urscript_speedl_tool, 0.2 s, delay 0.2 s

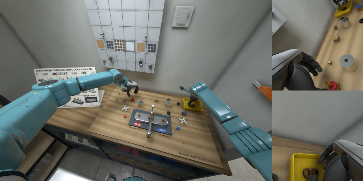R 413 518 441, 0 100 1, 81 0 58, 20, tips 17 23 107, 17 71 108, 6 44 72. L -28 485 496, 0 100 0, -78 0 -62, 42, tips 15 -18 124, 24 -75 125, 6 -75 125. Base. Camera 578, 0 67 74, 100 0 0

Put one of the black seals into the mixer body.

speedl(in_tool([0.029, -0.066, -0.025, -0.01, 0.02, -0.71]), a=5) # right
rq_move(202) # right
set_thumb([0.000, 0.000, 0.000]) # right
set_index([0.000, 0.000, 0.000]) # right
set_middle([0.000, 0.000, 0.000]) # right
speedl(in_tool([0.000, 0.000, 0.000, 0.00, 0.00, 0.00]), a=5) # left
rq_move(144) # left
set_thumb([0.000, 0.000, 0.000]) # left
set_index([0.000, 0.000, 0.000]) # left
set_middle([0.000, 0.000, 0.000]) # left
set_base([0.000, 0.000, 0.00])
